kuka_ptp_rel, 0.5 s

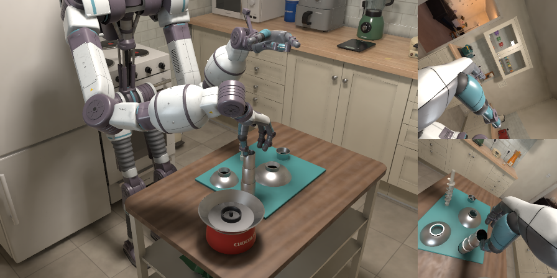R joints 60 19 -41 77 74 -83 -50, 742 -3 219, 1 2 -100, 6 100 2, 50, tips 21 24 153, 30 93 154, 6 94 155. L joints 31 -6 -1 122 16 -50 83, 736 73 560, 60 -78 17, -80 -60 3, 83, tips 21 14 152, 22 -126 154, 8 -54 93. Torso joints 562. Base. Camera 1543 -893 929, -66 57 -49, 66 75 -1

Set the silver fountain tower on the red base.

R: PTP_REL {A1 -0.54, A2 -0.17, A3 -0.21, A4 -0.63, A5 -0.26, A6 0.69, A7 -0.71}
R: GRIP(47.0)
R: SET_thumb({thumb_x 0.0, thumb_y -4.6, thumb_z 0.6})
R: SET_index({index_x 1.0, index_y 1.7, index_z 0.0})
L: PTP_REL {A1 -0.01, A2 0.03, A3 0.02, A4 -0.07, A5 0.05, A6 0.04, A7 -0.01}
L: GRIP(83.8)
